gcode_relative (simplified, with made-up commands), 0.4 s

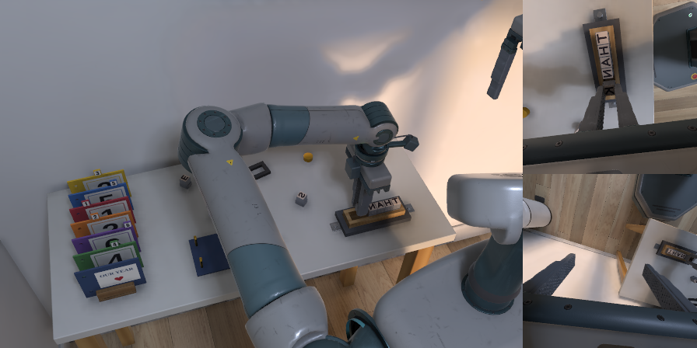R 441 -450 312, 0 0 -100, 0 100 0, 128. L 462 -103 62, 0 0 -100, -99 16 0, 19. Base. Camera -157 427 1083, 60 -27 -76, -43 -90 -1

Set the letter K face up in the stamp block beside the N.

T2 G91 G1 X-0.8 Y-4.6 Z-6.3 A0.0 B0.0 C0.0 S0.7
